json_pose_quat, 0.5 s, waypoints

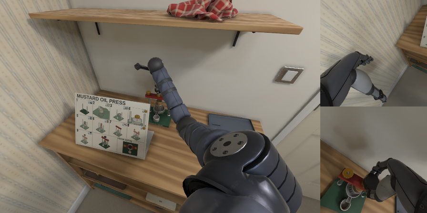R 575 -553 223, 1 1 -100, 44 -90 0, 43, tips 14 16 124, 24 75 125, 6 75 125, -10 41 57, -22 41 52. L 555 253 428, 0 0 -100, -100 0 0, 96, tips 15 12 123, 21 -106 124, 4 -106 125, -13 -107 122, -28 -104 102. Base. Head -47 41. Camera 107 -61 671, 51 -55 -66, -73 -68 0
{"right": {"position": [0.575, -0.553, 0.223], "rotation": [0.004, -0.974, -0.225, -0.005], "gripper": 0.043, "thumb": [0.014, 0.016, 0.124], "index": [0.024, 0.075, 0.125], "middle": [0.006, 0.075, 0.125], "ring": [-0.010, 0.041, 0.057], "little": [-0.022, 0.041, 0.052]}, "left": {"position": [0.555, 0.253, 0.428], "rotation": [0.000, -0.707, 0.707, 0.000], "gripper": 0.096, "thumb": [0.015, 0.012, 0.123], "index": [0.021, -0.106, 0.124], "middle": [0.004, -0.106, 0.125], "ring": [-0.013, -0.107, 0.122], "little": [-0.028, -0.104, 0.102]}, "base": [0.000, 0.000, 0.000], "head": [-0.821, 0.716]}

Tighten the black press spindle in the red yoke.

{"right": {"position": [0.575, -0.553, 0.222], "rotation": [0.001, -0.965, 0.263, 0.002], "gripper": 0.028, "thumb": [0.017, 0.037, 0.120], "index": [0.022, 0.066, 0.124], "middle": [0.006, 0.066, 0.123], "ring": [-0.010, 0.042, 0.056], "little": [-0.021, 0.041, 0.051]}, "left": {"position": [0.556, 0.253, 0.428]}, "head": [-0.819, 0.715]}
